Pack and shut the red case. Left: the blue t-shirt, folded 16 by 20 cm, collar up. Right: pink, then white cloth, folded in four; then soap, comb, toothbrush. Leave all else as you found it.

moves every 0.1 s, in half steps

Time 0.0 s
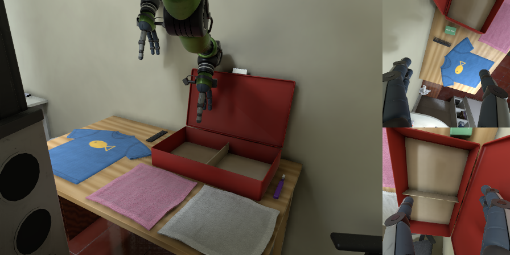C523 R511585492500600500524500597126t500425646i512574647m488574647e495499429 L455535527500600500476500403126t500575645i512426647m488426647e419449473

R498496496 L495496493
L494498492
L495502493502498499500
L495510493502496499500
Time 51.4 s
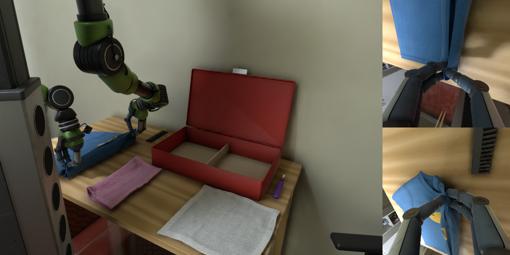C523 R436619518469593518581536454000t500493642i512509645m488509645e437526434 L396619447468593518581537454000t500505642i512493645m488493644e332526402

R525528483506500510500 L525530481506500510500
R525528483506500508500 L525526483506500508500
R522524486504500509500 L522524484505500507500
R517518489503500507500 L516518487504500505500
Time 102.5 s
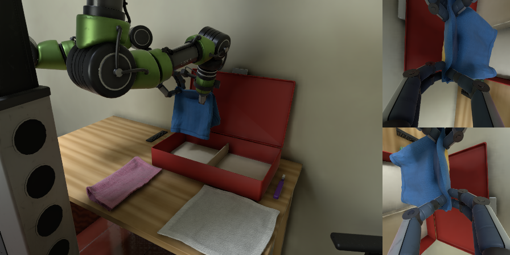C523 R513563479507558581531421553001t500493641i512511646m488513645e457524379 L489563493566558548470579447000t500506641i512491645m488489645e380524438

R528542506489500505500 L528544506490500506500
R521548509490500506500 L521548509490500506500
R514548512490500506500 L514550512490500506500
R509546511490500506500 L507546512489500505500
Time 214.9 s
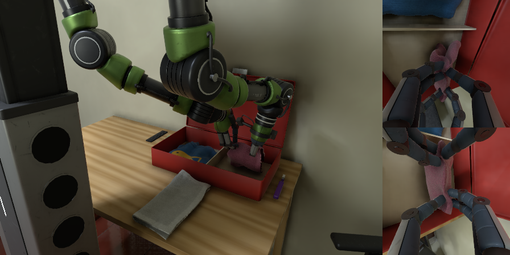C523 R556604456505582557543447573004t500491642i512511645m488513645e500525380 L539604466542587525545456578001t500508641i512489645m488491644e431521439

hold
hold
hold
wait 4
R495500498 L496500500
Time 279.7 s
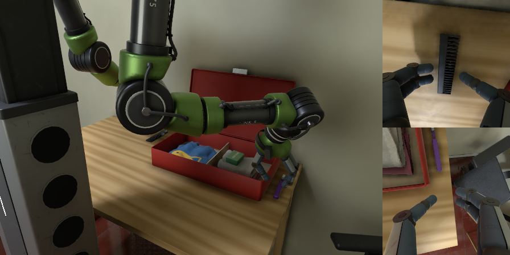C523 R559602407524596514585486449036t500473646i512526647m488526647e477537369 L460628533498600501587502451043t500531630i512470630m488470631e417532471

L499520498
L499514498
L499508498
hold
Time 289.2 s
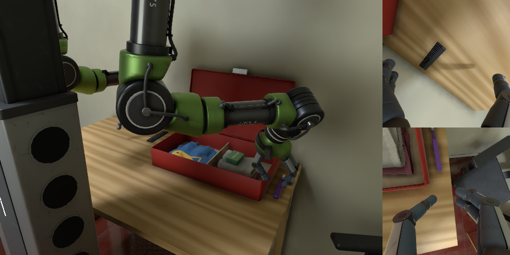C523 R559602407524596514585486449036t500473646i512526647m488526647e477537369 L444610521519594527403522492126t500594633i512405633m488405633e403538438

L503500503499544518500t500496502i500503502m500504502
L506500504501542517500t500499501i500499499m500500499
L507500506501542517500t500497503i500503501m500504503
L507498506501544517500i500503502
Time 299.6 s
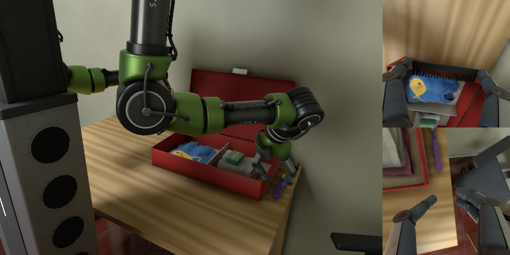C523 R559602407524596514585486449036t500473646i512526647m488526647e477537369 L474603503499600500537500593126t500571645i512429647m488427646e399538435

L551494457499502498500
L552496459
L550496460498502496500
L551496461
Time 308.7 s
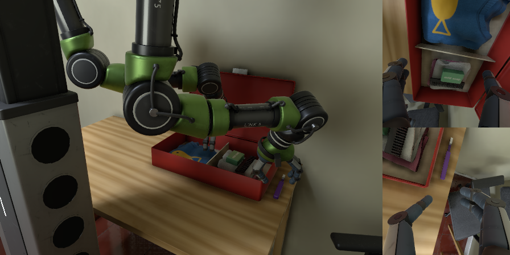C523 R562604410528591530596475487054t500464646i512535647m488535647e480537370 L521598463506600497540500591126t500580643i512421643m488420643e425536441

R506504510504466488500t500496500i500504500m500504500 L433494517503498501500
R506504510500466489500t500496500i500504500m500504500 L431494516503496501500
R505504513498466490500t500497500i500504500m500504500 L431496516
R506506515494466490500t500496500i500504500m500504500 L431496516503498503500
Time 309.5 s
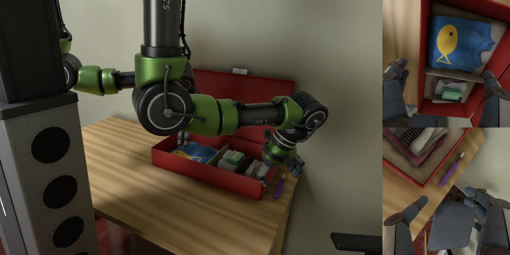C523 R565606415526589537590464524072t500455646i512544647m488544647e486538370 L499597468504600500538498592126t500580643i512421643m488420643e405538439

R507508517489466489500i500504500m500504500 L431496516504496500500
R509508516489466489500t500495500i500505500m500505500 L431498516
R508508518492466490500t500496500i500504500m500504500 L431498516503496501500
R510508518492468490500t500495500i500505500m500505500 L431498516503498501500
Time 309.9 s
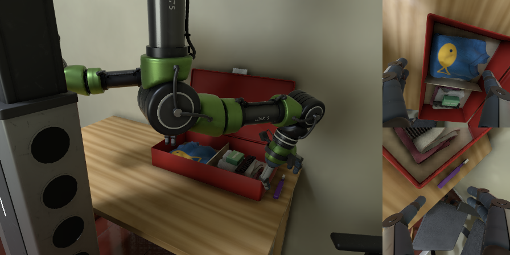C523 R566607418524590537581461543081t500450646i512549647m488549647e489538371 L488597471504600502536497593126t500580643i512421643m488420643e395538437

R508508520491468489500t500496500i500504500m500504500 L431498516503498503500
R508510518491468489500t500495500i500505500m500505500 L431498516
R508510520489466489500t500496500i500505500m500505500 L431498516503498501500
R510512520488468492500t500496500i500505500m500505500 L431500516503498501500
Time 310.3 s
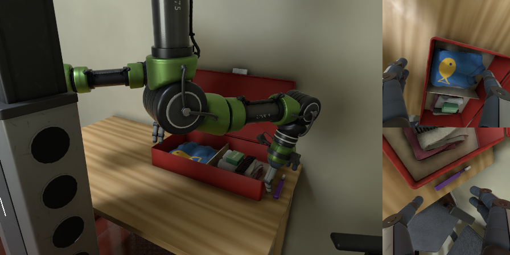C523 R568609421522590537570459559092t500445646i512554647m488554647e492538372 L478597473503600503535496593126t500580643i512421643m488420643e386536435

R511512521483470496500t500495500i500505500m500505500 L430502514503496501500
R510514524481472501500 L433502515
R513514527476474506500t500495500i500504500m500505500 L433504515502496499500
R511518528474476506500 L433506515
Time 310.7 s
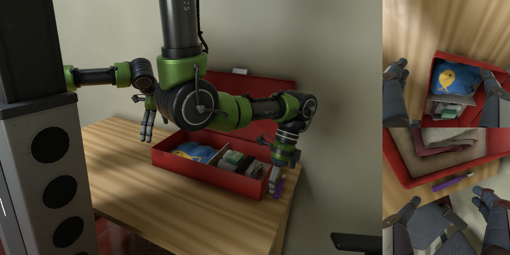C523 R570612425517594531558465573101t500440646i512559647m488559647e498538376 L467597476503600504534495594126t500580643i512421643m488420643e377534431

R511522528473478507500t500496500i500505500m500505500 L433510515502498499500
R509524527473478507500 L433510515502498499500
R510528524473478509500t500497499 L433512515
R507530521476484510500m500501499 L436510513502498499500
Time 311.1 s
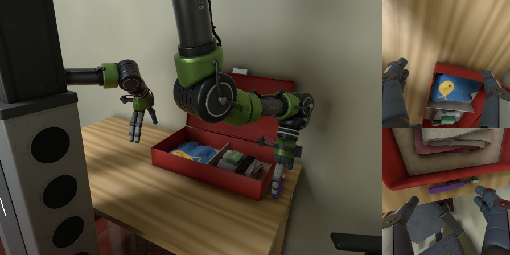C523 R572616429510598518549480585110t500436646i512563647m488563647e507536384 L456599478503600505533494594126t500580643i512421643m488420643e371531424

R507532517477490512500t500499500 L444510512502498499500
R504526514482496510500 L456508508
R503518507486498508500 L469506504502498499500
R502510504 L482502503
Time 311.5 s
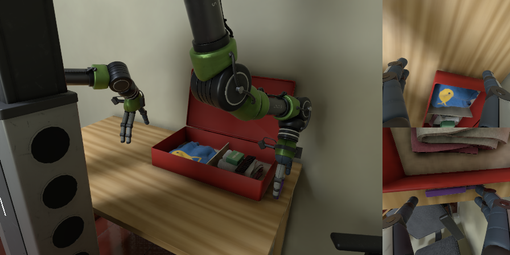C523 R572621431504600507546492588111t500435646i512563647m488563646e516533392 L448600480503600506532494595126t500580643i512421643m488420643e367528418

R500504500
L496500500
hold
hold
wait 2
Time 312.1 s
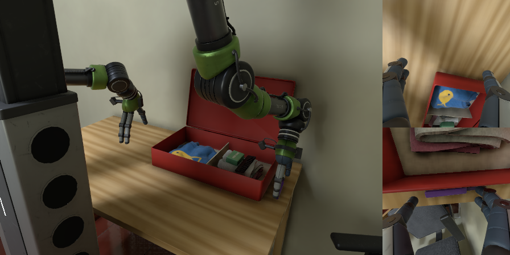C523 R573621431503600505546494588111t500435646i512563647m488564646e517532393 L447600481504600506531493595126t500580643i512421643m488420643e367528417

L501500497
hold
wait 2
R497500499
R497502499m500499501
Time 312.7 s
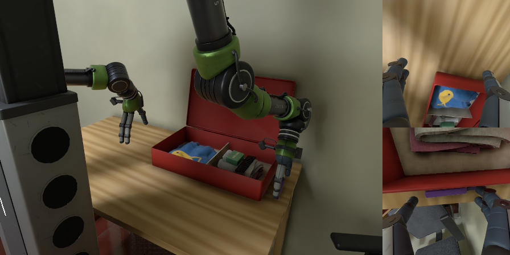C523 R573621431503600505546494588111t500435646i512563647m488564646e517532393 L448601480503600506531493595126t500580643i512421643m488420643e367528418

R498506501498500501500m500500501
R500510500m500499500
R500512500496500502500t500504501i500498501m500496501
R500514500496500502500t500502500i500499500m500499500
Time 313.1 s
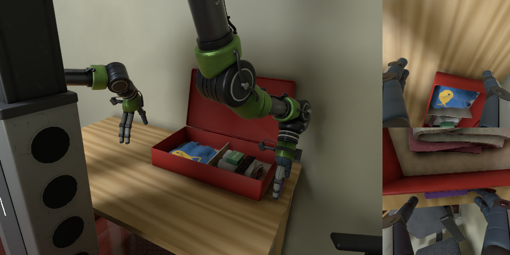C523 R572623431502600504546495588110t500436646i512563647m488562647e518532394 L448601480504600506531493595126t500580643i512421643m488420643e367528418

R498514501496500502500t500505501i500497501m500497501
R498516501496500502500t500500499i500499499m500500499
R498516501496500502500t500503500i500499500m500498500
R500512500t500498499i500501499m500501499
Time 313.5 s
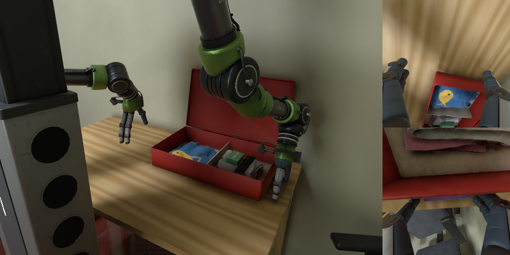C523 R573626432501600502546498589105t500439646i512561647m488560647e521530397 L448601480504600506531493595126t500580643i512421643m488420643e367528418

R497510499
R499506498498500501500
hold
R500500500
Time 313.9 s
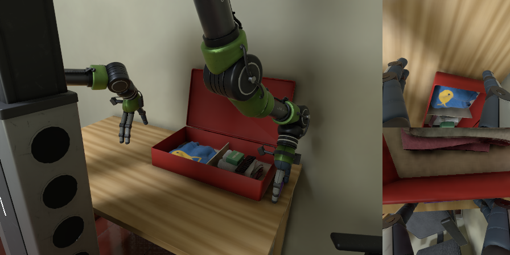C523 R573627432501600501546499589107t500437645i512562647m488561647e522529398 L448601480504600506531493595126t500580643i512421643m488420643e367528418

hold
hold
hold
Rt500505500i500495500m500495500
hold
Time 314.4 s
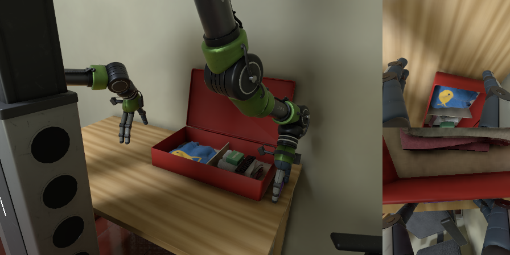C523 R573627432501600501546499589103t500439645i512560647m488559646e523529398 L448601480504600506531493595126t500580643i512421643m488420643e367528418

Rt500505500i500495500m500495500
Rt500505500i500495500m500495500
Rt500506500i500495500m500494500
Ri500495500m500494500
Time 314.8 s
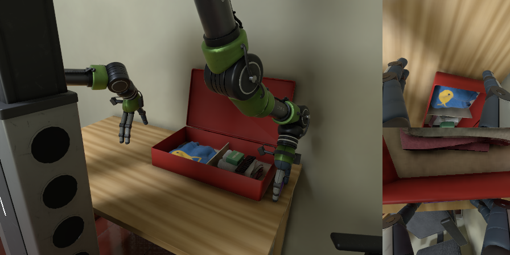C523 R573627432501600501546499589092t500445645i512555647m488554646e523529398 L448601480504600506531493595126t500580643i512421643m488420643e367528418

Rt500502500i500495500m500494500
Ri500499500m500499500
Rt500506501i500497501m500496501
Rt500510501i500495501m500495501
Rm500494501
Rt500508500m500493500
Ri500494500
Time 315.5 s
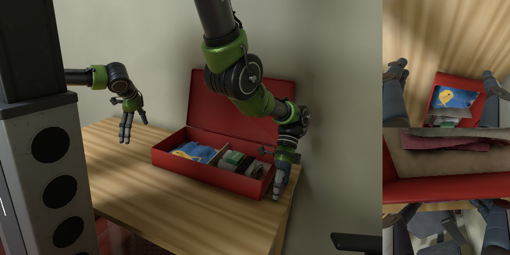C523 R573627432501600501546499589090t500447645i512554647m488553647e522529398 L448601480504600506531493595126t500580643i512421643m488420643e367528418

hold
hold
hold
R497496499 L497500499
R497490499e500492500 Le503494501
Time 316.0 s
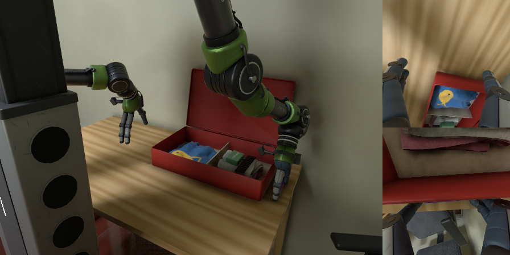C523 R572627432501600501547499589090t500446645i512553646m488553646e522529398 L448601480504600506531493595126t500580643i512421643m488420643e367528418

R497482499e501482502 Le504484500
R500472500e503470501 Le508474503
R500462500e503460501 L499502498e509468505
R499456498e503454501 Le511462506
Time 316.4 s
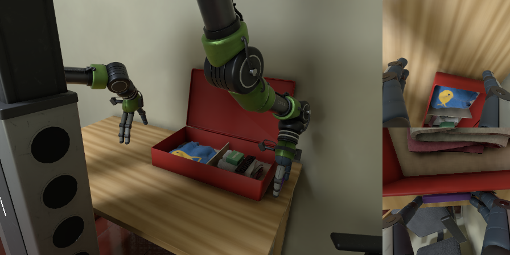C523 R573622432501600501546499589090t500446645i512553646m488553646e522526398 L447601480503600506531493595126t500580643i512421643m488420643e368525418

R499450498e503450501 Le513458505
R499448498e503448501 Le514456507
R499450498e503448501 Le514456507
R497452499e501452502 L497498499e513460505
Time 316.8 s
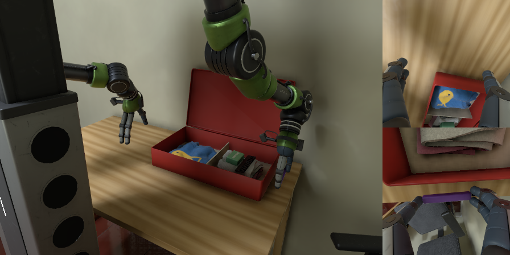C523 R573614432501600501546499589090t500446645i512553646m488553646e522518398 L448601480503600506531493595126t500580643i512421643m488420643e370518419

R497458499e501458502 L497498499e513464505
R497466499e500468500 Le510472504
R499476498e500478500 L499496498
L499498498
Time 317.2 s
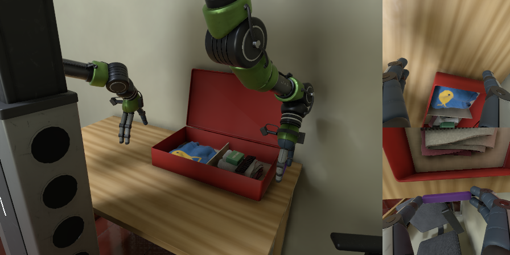C523 R573609432501600501546499589090t500446645i512553646m488553646e522512398 L447601480503600506531493595126t500580643i512421643m488420643e371513420

R499494498
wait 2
R498496501502500499500
R496492502
R493486503506500498500
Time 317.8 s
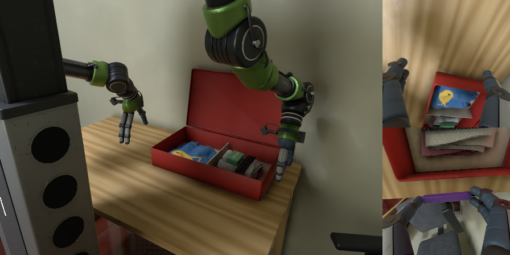C523 R572609432501600501547499589090t500446645i512553646m488553646e522512398 L448601480504600506531493595126t500580643i512421643m488420643e371512420

R492478506507500497500
R489476509509502496500
R485478511509502496500
R482484514
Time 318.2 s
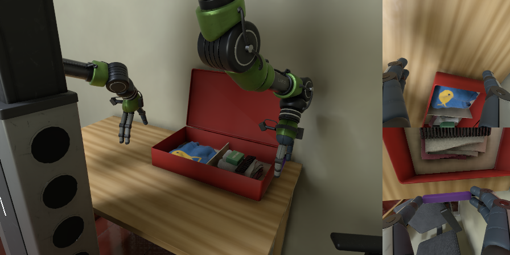C523 R571606433503600505547494588090t500446645i512553646m488553646e518514395 L447601480504600506531493595126t500580643i512421643m488420643e371512420

R478492516506500498500
R475494519
R471498519502502499500
R470496521
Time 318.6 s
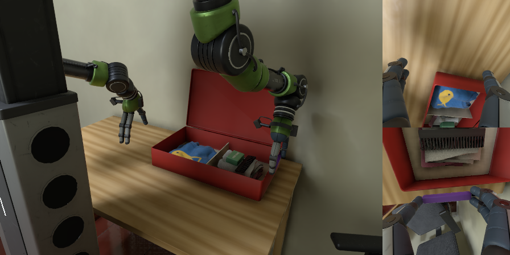C523 R568605436504600508547492588090t500446645i512553646m488553646e515515393 L448601480504600506531493595126t500580643i512421643m488420643e371512420

R468498522502502499500
R468498522
R466498523
R467498520502502499500
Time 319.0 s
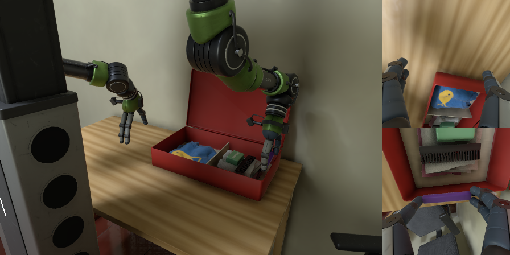C523 R563604440504600508548491587090t500446645i512553646m488553646e512516393 L447601480504600506531493595126t500580643i512421643m488420643e371512420

R467500520
R469502519500502500500
R472504520496500502500
R474510520
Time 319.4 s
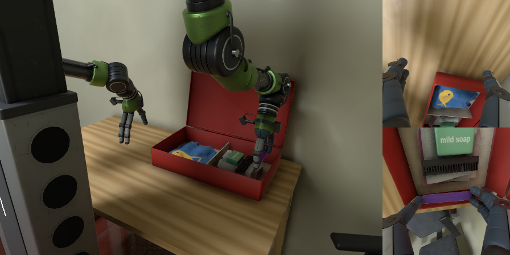C523 R557605443504600508549491587090t500446645i512553646m488553646e511516394 L447601480504600506531493595126t500580643i512421643m488420643e371512420

R475514519495500504500
R476518516
R479518513497502503500
R485514511
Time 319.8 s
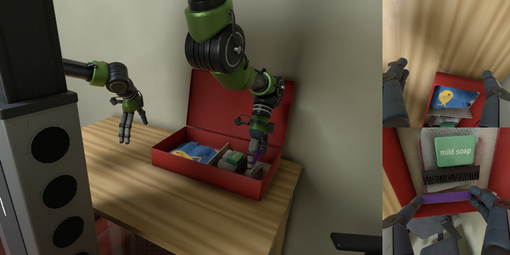C523 R554608446503600505549494587090t500446645i512553646m488553646e512515397 L447601480504600506531493595126t500580643i512421643m488420643e371512420

R488510507498502501500
R493506503498500501500
hold
hold
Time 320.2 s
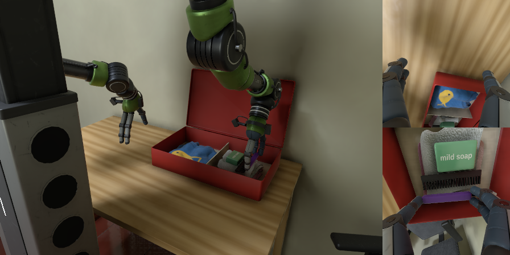C523 R552609447502600504549495587090t500446645i512553646m488553646e512514399 L447601480504600506531493595126t500580643i512421643m488420643e371512420

R499498498
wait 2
R499500498
R499502498501500502500
R499506498502500504500
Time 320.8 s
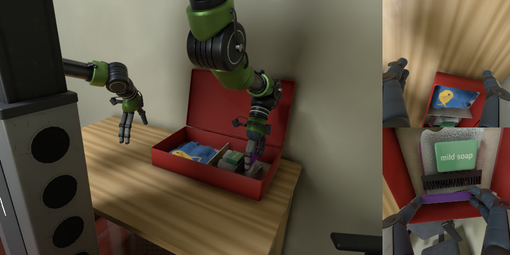C523 R552609447502600504549495587090t500446645i512553646m488553646e513514399 L447601480504600506531493595126t500580643i512421643m488420643e371512420

R500510500502500506500
R499514498501498508500
R501516497502498510500
R501518497503498512500
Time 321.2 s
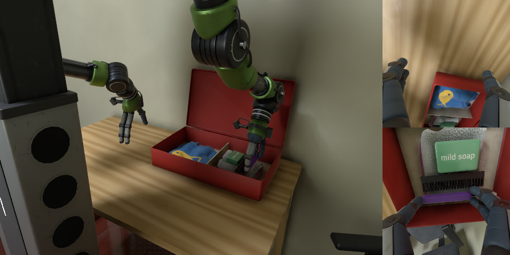C523 R552612447497600505549497587090t500446645i512553646m488553646e515513401 L447601480504600506531493595126t500580643i512421643m488420643e371512420

R502518499505500511500
R499518498502500510500
R499516498503500507500
R499512498502498506500
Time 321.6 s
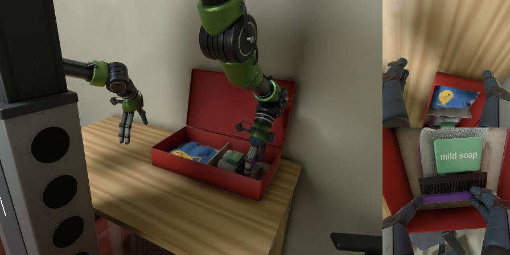C523 R552615447492599507549498587090t500446645i512553646m488553646e519510405 L448601480504600506531493595126t500580643i512421643m488420643e371512420

R499508498502498504500
hold
R499500498501500502500
R499498498
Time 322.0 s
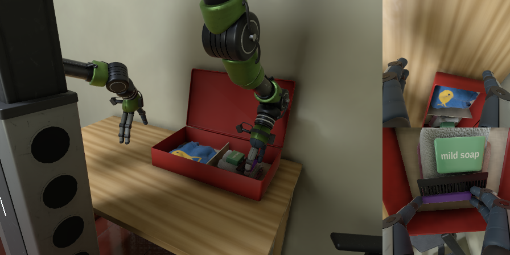C523 R553616447490599507548498588090t500447645i512553646m488553646e521509406 L447601480504600506531493595126t500580643i512421643m488420643e371512420

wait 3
Rt500507501
Rt500503500i500498500m500497500
Rt500499500i500501500m500501500
Rt500499500i500502500m500502500
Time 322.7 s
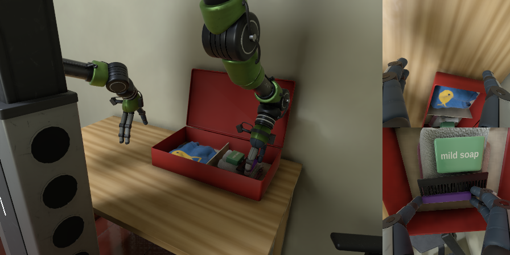C523 R553616447490599508548498587091t500446645i512554646m488554646e521509406 L447601480504600506531493595126t500580643i512421643m488420643e371512420

Rt500498500i500502500m500502500
hold
hold
Rt500497500i500504500m500503500
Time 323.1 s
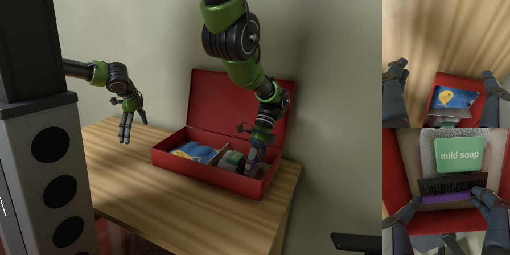C523 R553616447490599508548498587094t500444645i512555646m488555646e521509406 L447601480504600506531493595126t500580643i512421643m488420643e371512420

Rt500499500i500502500m500501500
R497496499t500495500i500506500m500504500
R497492499i500503500
R497490499t500497500
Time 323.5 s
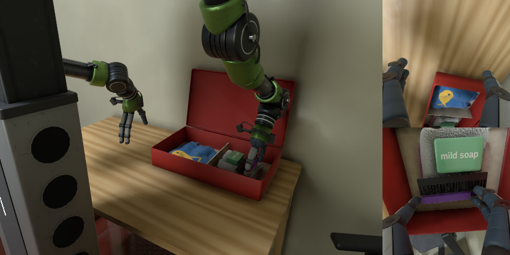C523 R553615447490599508548498587102t500440645i512560647m488558646e520510405 L447601480504600506531493595126t500580643i512421643m488420643e371512420

R499486498501500497500
R499480498502500495500
R499468498505500491500t500501500i500498500m500499500
R497460497508502488500
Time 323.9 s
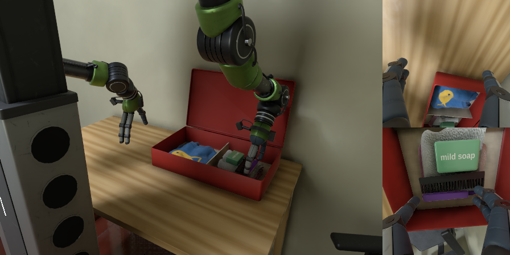C523 R553613447492599509548496587103t500439645i512560647m488559646e517512402 L448601480503600506531493595126t500580643i512421643m488420643e371512420

R497456497510502487500t500502500i500499500
R495456498512502486500i500498500m500499500
R496456500514502486500t500502500i500499500m500498500
R494458500514502486500t500503501i500497501m500497501
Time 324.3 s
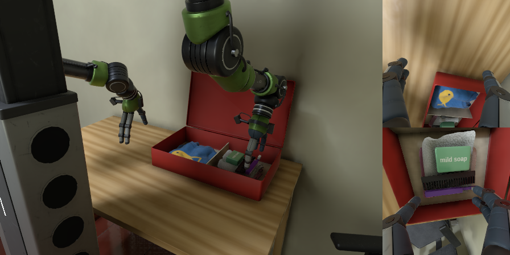C523 R552606447498599514549489587100t500441645i512559646m488558646e509516393 L447601480504600506531493595126t500580643i512421643m488420643e371512420

R492460501514502486500t500502500i500499500m500498500
R490464502514502486500t500503500i500498500m500497500
R491466504514502486500t500507500i500495500m500495500
R489470505515502485500t500502500i500499500m500498500
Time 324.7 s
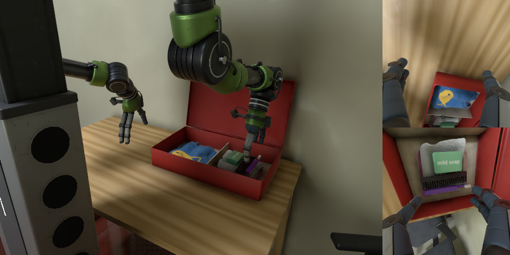C523 R551600448508597522548477584093t500445645i512556647m488555646e503519386 L447601480504600506531493595126t500580643i512421643m488420643e371512420

R487472505515502485500i500499500m500499500
R485476506514502488500i500499500
R485480506512502488500
R487488505510502492500
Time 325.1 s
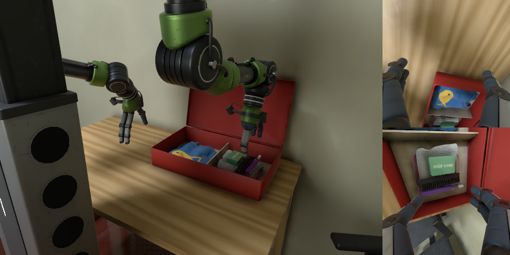C523 R550595449515594530547467582091t500446645i512554647m488553646e498520380 L447601480504600506531493595126t500580643i512421643m488420643e371513420

R491492504508502492500
R494496502
hold
hold
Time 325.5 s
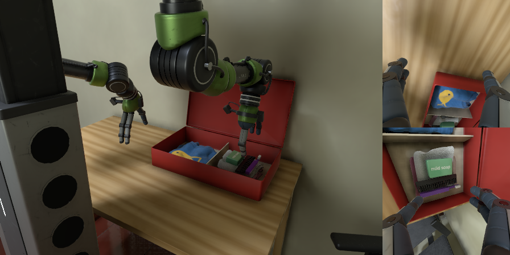C523 R549594450518593533547463580091t500446645i512554647m488553646e496520378 L447601480504600506531493595126t500580643i512421643m488420643e371513420

hold
R498496501502500499500t500501500m500499500
R495490504504500498500t500502500i500497500m500497500
R493482509507500495500t500505500i500496500m500496500
R491472515510500494500t500503500i500497500
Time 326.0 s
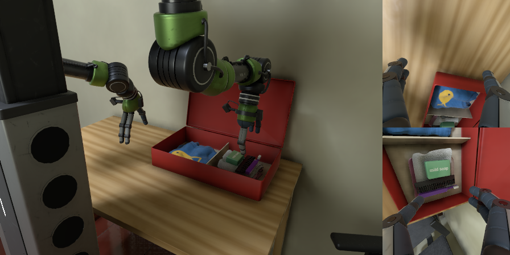C523 R548593451520592535546460579085t500448645i512551647m488551646e495520377 L447601480504600506531493595126t500580643i512421643m488420643e371513420

R490464522515500489500t500505500i500497500m500496500
R487456527518500490500t500512500i500491500m500490500
R487454531519500488500t500502500i500499500m500498500
R487452531520500490500t500509500i500492500m500492500
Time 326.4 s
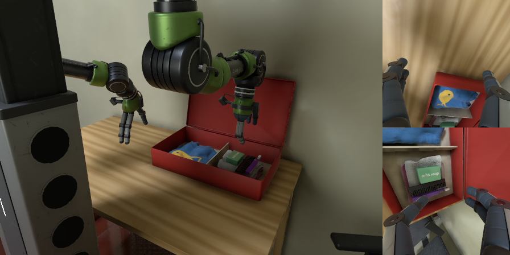C523 R546586456525587543544451575073t500456646i512546647m488545646e493520374 L447601480504600506531493595126t500580643i512421643m488420643e371513420

R488452533521500487500t500499500i500498500m500499500
R488452533521500489500t500502500i500496500m500497500
R487452531520500490500i500498500
R488452533520500490500t500502500i500496500m500497500
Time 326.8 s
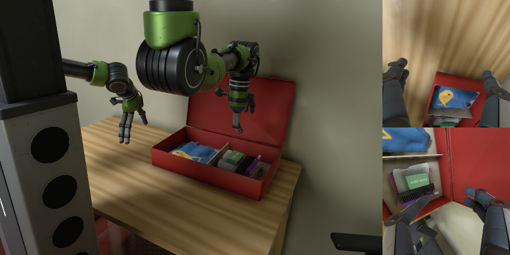C523 R544578462530580552540440569068t500457646i512543647m488542646e491520371 L447601480504600506531493595126t500580643i512421643m488420643e371513420

R489452535518500490500t500505500m500496500
R489452535517500489500t500503500i500497500
R487452538514500492500t500505500i500496500m500496500
R487450536512500493500t500512498i500490499m500491499
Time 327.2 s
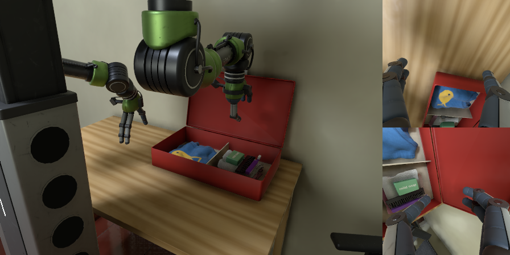C523 R543571468534573559537432563060t500462646i512539647m488538647e490520370 L447601480504600506531493595126t500580643i512421643m488420643e371513420

R487448538510500494500t500502500i500499500m500499500
R487448538510500494500t500508498i500493499m500493499
R488448540508500494500t500498501i500499501m500500501
R488448540509500496500t500500501i500497500m500497500
